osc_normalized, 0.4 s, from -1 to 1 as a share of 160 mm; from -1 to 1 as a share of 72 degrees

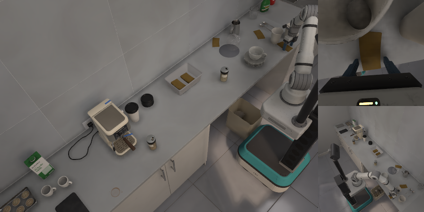R 377 -466 16, 0 0 -100, -14 -99 0, 74. Base. Camera -269 1291 1534, 50 -34 -80, -66 -74 -11

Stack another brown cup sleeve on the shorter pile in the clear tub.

[0.002, 0.002, -0.028, -0.001, 0.001, 0.006, 0.58, 0.000, 0.000, 0.000]
